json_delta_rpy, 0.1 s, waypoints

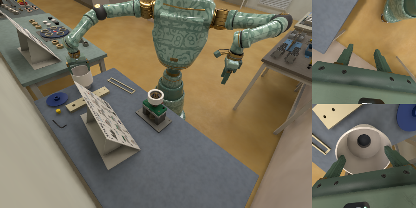R 419 -608 143, 0 0 -100, 70 -72 0, 103. L 431 302 327, 0 0 -100, -100 3 0, 56. Base. Camera 1162 80 792, -68 -12 -73, -25 97 7

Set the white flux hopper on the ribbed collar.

{"right": {"position": {"x": 4.5, "y": 9.6, "z": 19.5}, "rotation": {"roll": -0.3, "pitch": 0.1, "yaw": 0.0}, "grip": 1.00}, "left": {"position": {"x": -12.7, "y": -16.9, "z": -8.1}, "rotation": {"roll": -6.3, "pitch": 10.7, "yaw": -0.6}, "grip": 0.87}, "base": {"forward": -0.2, "left": 0.1, "turn_left": 0.0}}
